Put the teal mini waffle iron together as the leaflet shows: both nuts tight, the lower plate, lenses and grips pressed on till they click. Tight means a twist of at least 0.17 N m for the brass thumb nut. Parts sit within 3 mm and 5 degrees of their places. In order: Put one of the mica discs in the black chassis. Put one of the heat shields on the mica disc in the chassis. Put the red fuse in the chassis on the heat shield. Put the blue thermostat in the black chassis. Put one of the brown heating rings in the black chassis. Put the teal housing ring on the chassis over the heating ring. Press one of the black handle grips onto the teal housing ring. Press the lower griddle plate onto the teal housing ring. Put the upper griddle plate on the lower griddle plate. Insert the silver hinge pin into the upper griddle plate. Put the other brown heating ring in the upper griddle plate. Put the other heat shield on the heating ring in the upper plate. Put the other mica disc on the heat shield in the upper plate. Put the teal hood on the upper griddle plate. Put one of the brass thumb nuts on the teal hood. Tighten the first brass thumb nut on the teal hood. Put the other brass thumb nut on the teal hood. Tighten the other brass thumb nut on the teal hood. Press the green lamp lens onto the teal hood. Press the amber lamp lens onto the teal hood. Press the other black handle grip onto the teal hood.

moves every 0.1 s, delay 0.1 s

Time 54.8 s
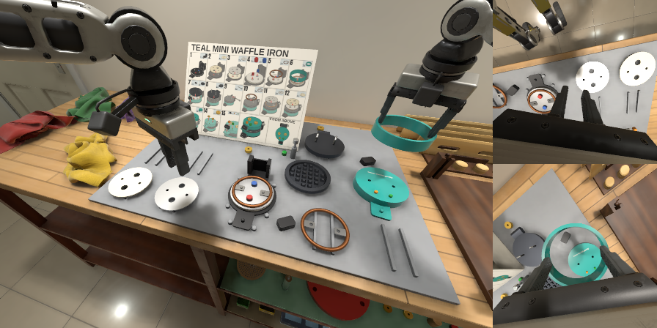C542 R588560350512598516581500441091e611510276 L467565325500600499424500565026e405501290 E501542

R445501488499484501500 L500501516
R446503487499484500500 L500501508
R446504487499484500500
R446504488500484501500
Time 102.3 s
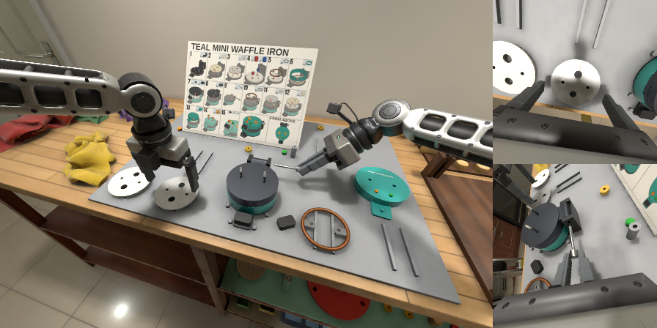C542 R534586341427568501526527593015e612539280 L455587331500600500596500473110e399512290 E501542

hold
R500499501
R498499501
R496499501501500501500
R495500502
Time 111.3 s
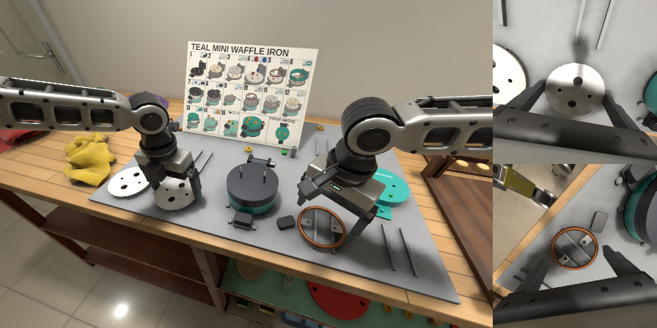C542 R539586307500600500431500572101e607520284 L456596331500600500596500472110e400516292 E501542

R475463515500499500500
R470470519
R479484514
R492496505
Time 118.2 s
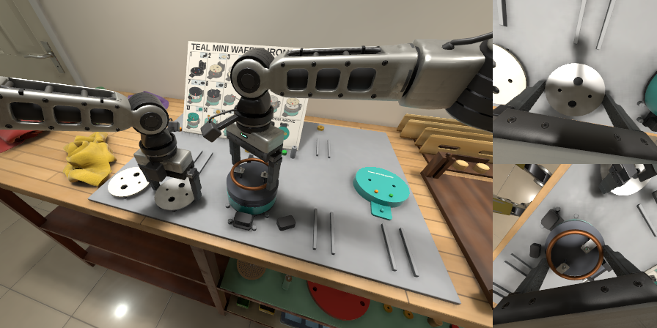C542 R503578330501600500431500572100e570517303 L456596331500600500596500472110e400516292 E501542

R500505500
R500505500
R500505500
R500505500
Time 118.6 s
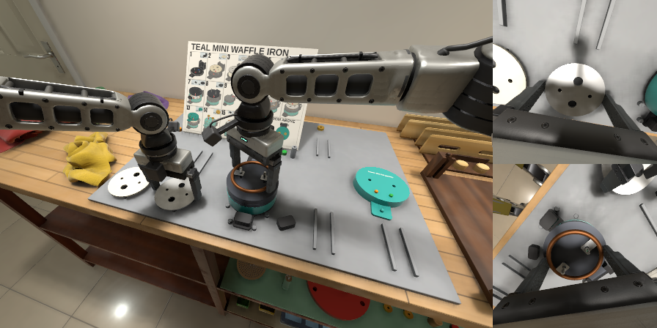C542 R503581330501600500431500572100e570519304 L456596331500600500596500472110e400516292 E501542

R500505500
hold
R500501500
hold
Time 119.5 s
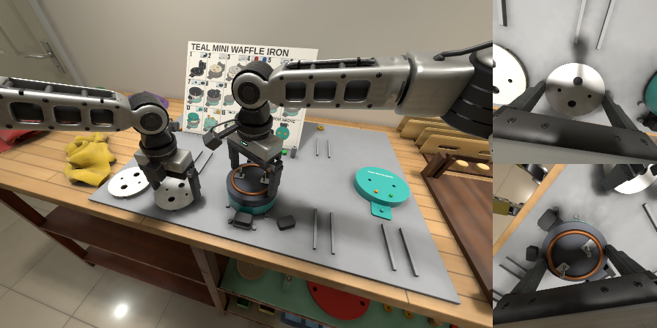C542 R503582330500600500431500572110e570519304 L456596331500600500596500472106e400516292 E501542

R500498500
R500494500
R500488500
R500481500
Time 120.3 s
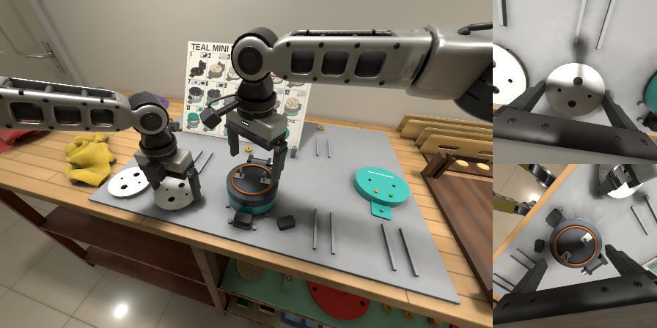C542 R505569330500600500426500567110e571514302 L456595331500600500596500472106e400516292 E501542

R518490497500476500500e517494494 L502488500
R524497496500468500500 L505481500
R527502495500464500500 L511472500
R529504495500462499500 L517464500
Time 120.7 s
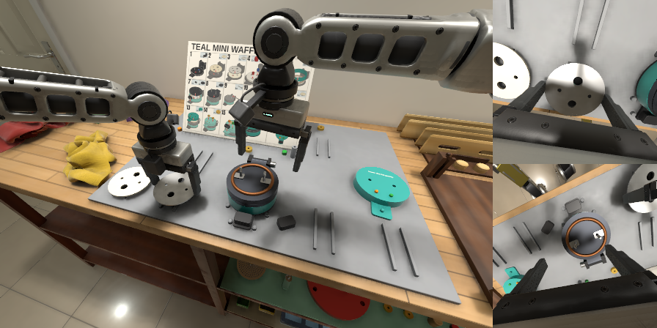C542 R514566328500600501404500530110e581513299 L458587331500600500596500472106e401513291 E501542

R529504495499461499500 L522461499e515480504
R529504495499461500500 L528461499e520479506
R529506495500461500500 L535466499e525482509
R529507495500461500500 L540474499e531486512
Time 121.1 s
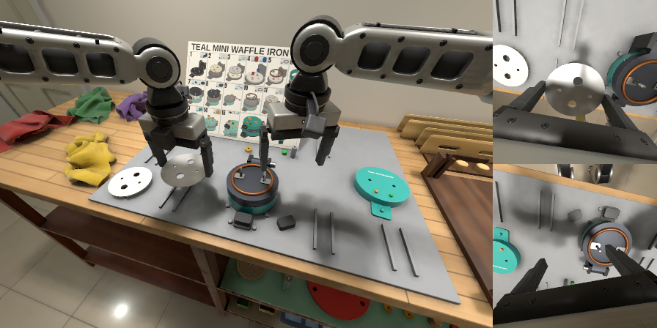C542 R527569326500600501404500472110e592517295 L470571331500600500596500472106e409505294 E501542

R528507496500461500500 L544484499e535490513
R529508496500461499500 L548494499e539495514
R529508495500461499500 L548501499e540499514
R529507495499461500500 L545505499e538502512
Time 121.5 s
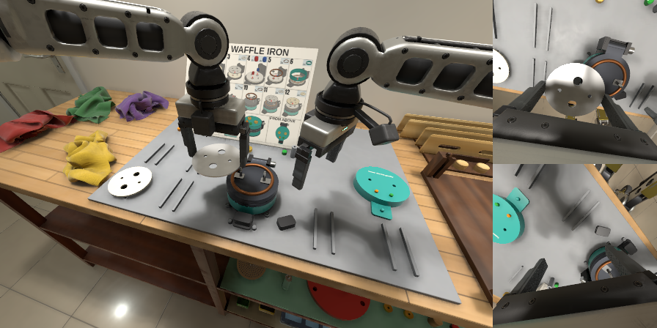C542 R539572324500600501435501424110e602521289 L490567330500600500596500472106e425502300 E501542

R529507495499461500500 L537508499e533504509
R528508495500461500500 L528509499e525505506
R528508495500461500500 L518508500
R529509495500461500500 L509507501
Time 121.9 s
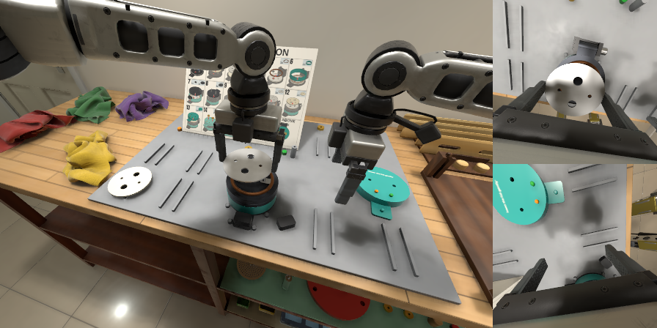C542 R550575322500600500480500402110e609523283 L502570330500600500596500472106e435503302 E501542

R529510495500461499500e517505480 L503505500
R528510495500460499500e516502479
R528511495500460500500
R529511495500461500500 L499499500500499500500
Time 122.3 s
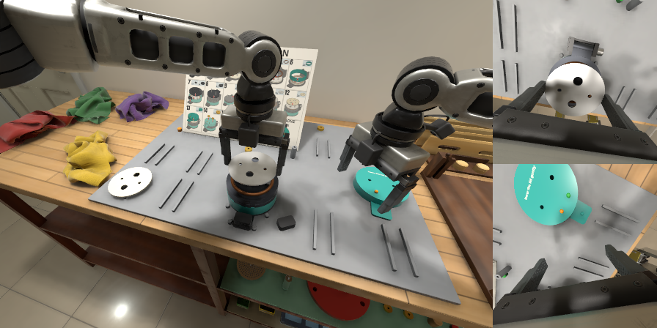C542 R564579319500600500545500411110e618526271 L503572330500600500596500472106e437505303 E501542

R529511495500462500500
R527512495500463500500 L500500500
R524513496500467500500
R519512497500474500500
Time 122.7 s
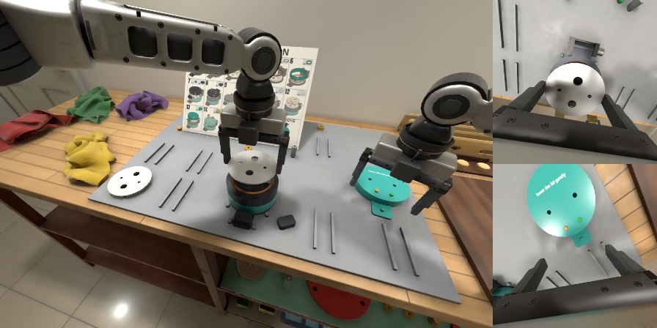C542 R576584317499600500584500446110e623529263 L503572330500600500596500472106e437504303 E501542

R513511498500483500500
R506508499500491499500
R502505499500496499500
R500502500
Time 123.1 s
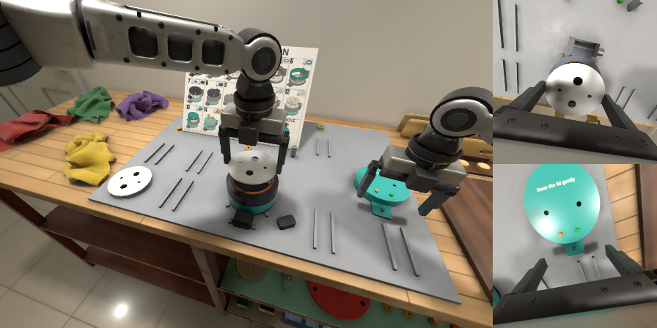C542 R579588317500600500592500461110e624530260 L503572330500600500596500472106e437505303 E501542

hold
R500500500
hold
L500501500
L501502501
L501504501
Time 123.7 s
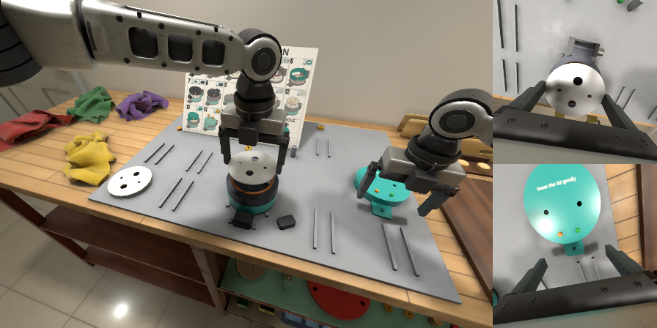C542 R579588317500600500592500461110e624530260 L503572330500600500596500472106e437505303 E501542

L500505500
L500506500
L500506500
L500506500
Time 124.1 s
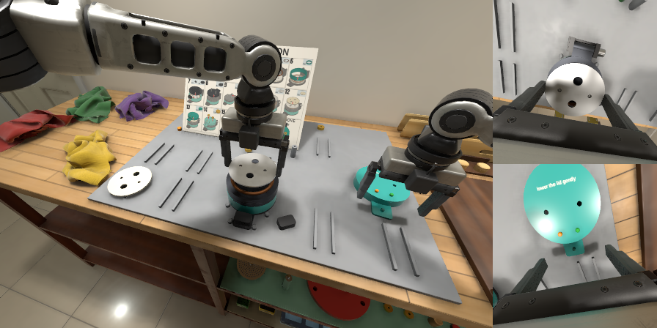C542 R579588317500600500592500461110e624530260 L503575330500600500596500473106e438506304 E501542

L500506500
L500506500
L500505500
L500505500
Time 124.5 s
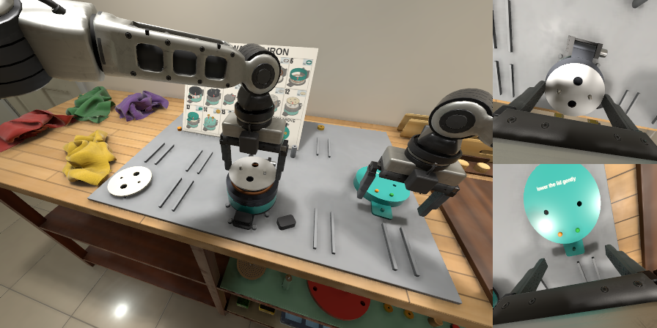C542 R579588317500600500592500461110e624530260 L503577330500600500596500473106e438507304 E501542

L500506500e501500501
L500500500
L500500500500500500500
hold
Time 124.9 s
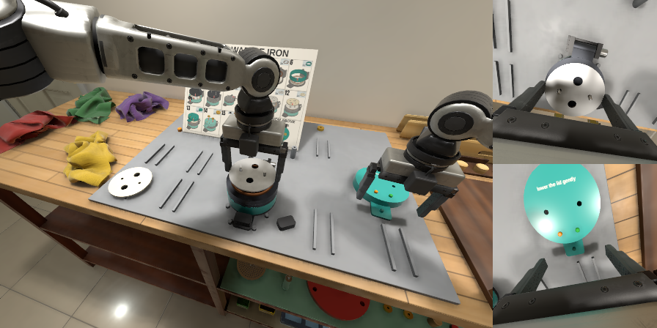C542 R579589317500600500592500461110e624530260 L503578330500600500596500473106e438507304 E501542

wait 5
L500499500
L500499500501499500500
hold
L499500500
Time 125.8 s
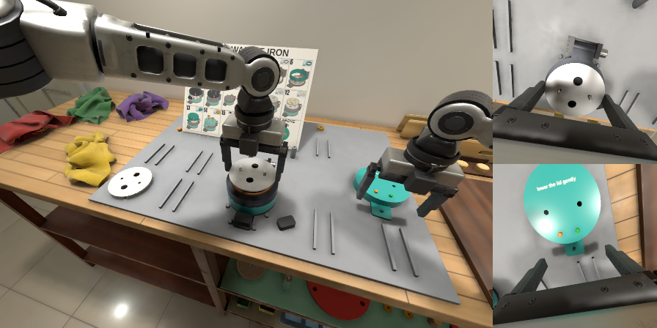C542 R579589317500600500592500461110e624530260 L503578330500600501596500473106e438507304 E501542

hold
L500501499
hold
L501500499
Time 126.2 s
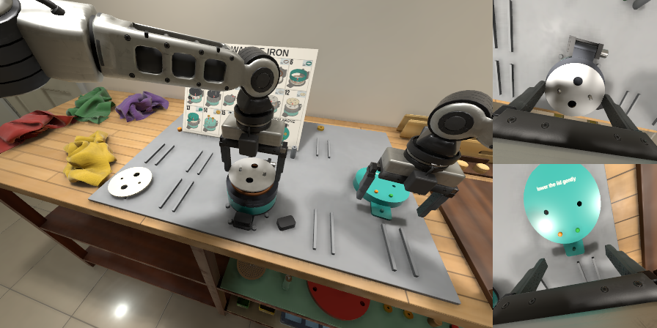C542 R579589317500600500592500461110e624530260 L503578330500600501596500473106e437507304 E501542

L502500500
L501500501
hold
L500500501
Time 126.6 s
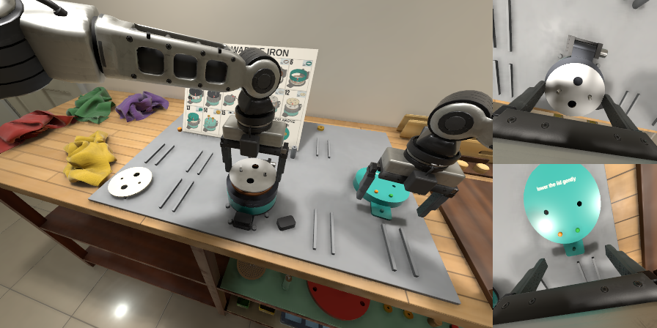C542 R579589317500600500592500461110e624530260 L504578330500600501596500473106e438507304 E501542

L499501501
hold
hold
L500501499
L500502499
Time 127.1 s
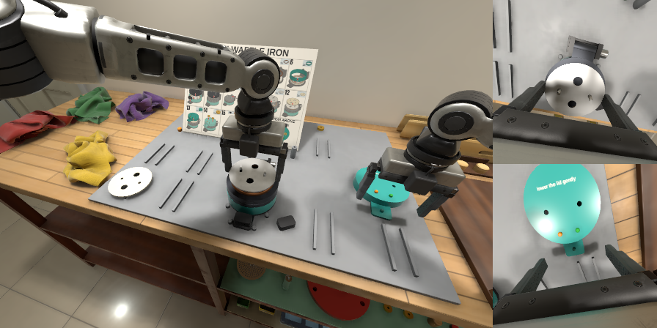C542 R579589317500600500592500461110e624530260 L503578330500600501596500473106e438508304 E501542

L500504500
L500504500
L500504500
L500504500
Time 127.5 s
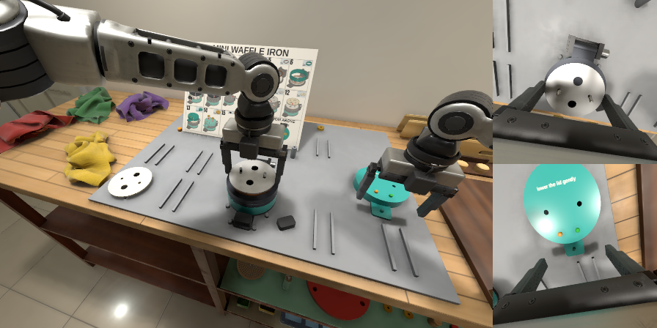C542 R579589317500600500592500461110e624530260 L503580330500600501596500473106e438508304 E501542

L500503500
hold
hold
L500500500500500500505
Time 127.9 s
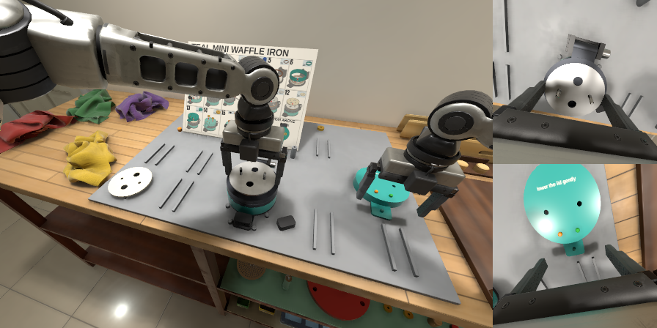C542 R579589317500600500592500461110e624530260 L503581330500600501596500473106e438509305 E501542

hold
hold
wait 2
L500496499
L498492498
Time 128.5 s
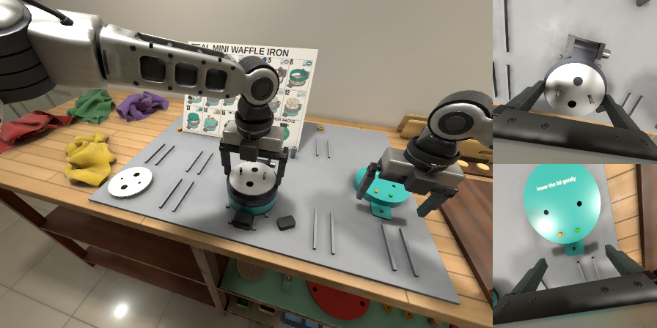C542 R579589317500600500592500461110e624530260 L503581330500600501596500473110e438509305 E501542

L492489494
L484489488500498500500
L474490480500497500500
L465492475499496500500
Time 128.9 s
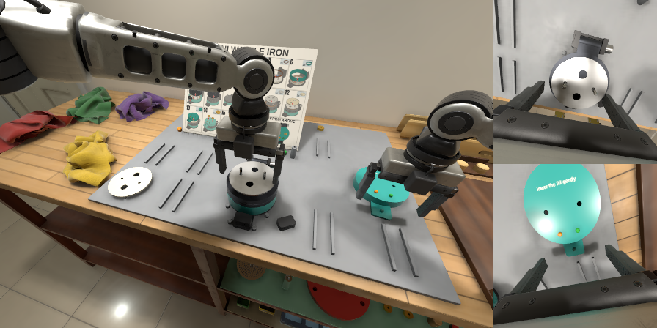C542 R579589317500600500592500461110e624530260 L498576326500600502597500475110e429505302 E501542

L456496475499496500500e455492482
L449502479499495500500e451496478
L445505489499494500500e450503476
L443506499499494500500e452508475
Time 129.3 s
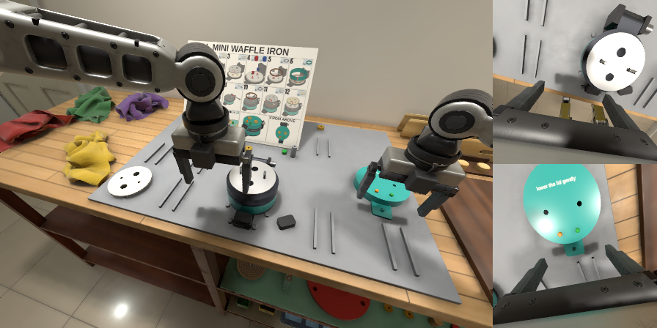C542 R579588317500600500592500461110e624530260 L479575317501600501598500482110e409503293 E501542

L443508508499494501500e457511475
L445508514500495501500e464513476
L448508520500496501500e471513479
L450508523499496500500e479512483
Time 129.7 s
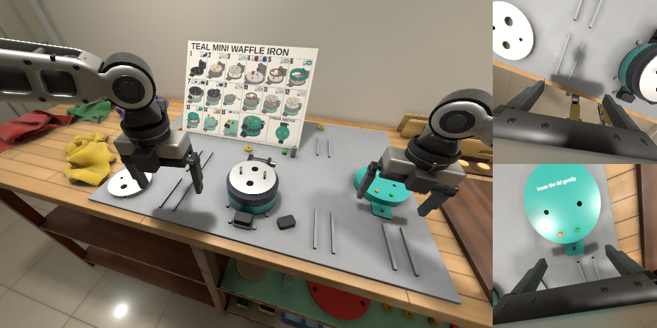C542 R579588317500600500592500461110e624530260 L455578321501600501599500490110e393509283 E501542

L453508526500496500500e485510487
L456508528500497501500
L459509527500497501500
L462510525500497500500
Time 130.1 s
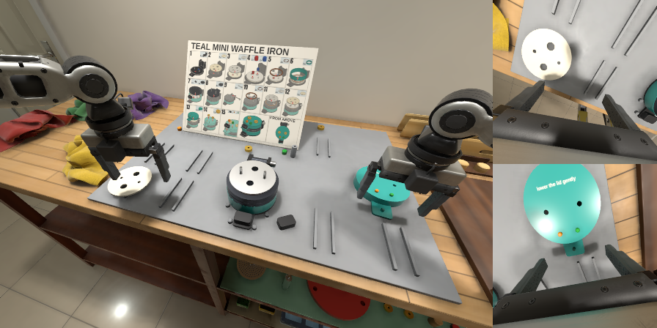C542 R579588317500600500592500461110e624530260 L437581331500600500600500494110e388512279 E501542

L469510520
L478509515500499501500
L487508509
L494506504
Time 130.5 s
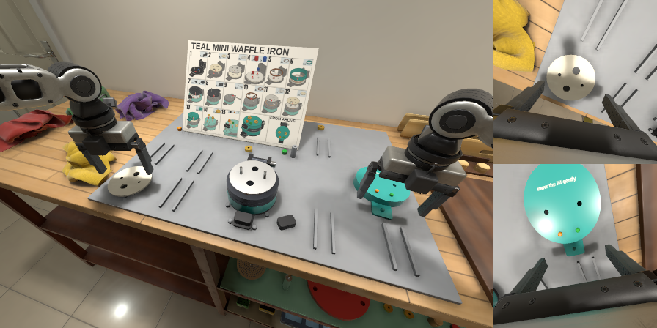C542 R579588317500600500592500461110e624530260 L423585340500600499600500498110e387516279 E501542

hold
L500501501501499500500
hold
hold
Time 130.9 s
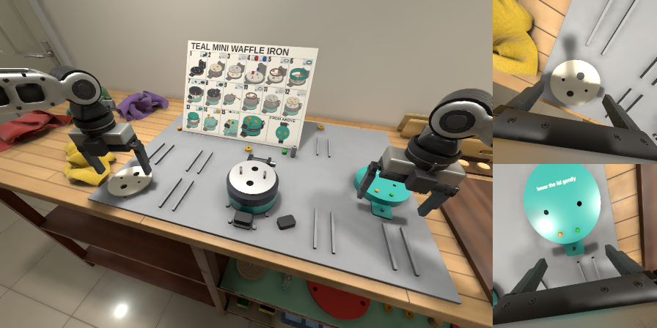C542 R579588317500600500592500461110e624530260 L422587341500600500600500498110e387517279 E501542

R500503500500500500460 L500502500
R500506500500500500460 L500506500
R500511500500500500460 L500511500e502501503
R500514500500500500481 L500514500e502501503
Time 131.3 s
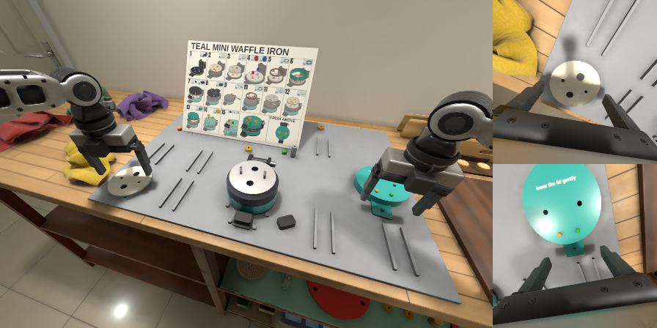C542 R579589317500600500592500461077e624530260 L422588341500600500600500498110e387517280 E501542

R500515500 L501513500500501500500
R500513500 L500512500
R500509500 L500509500
R500505500 L500505500
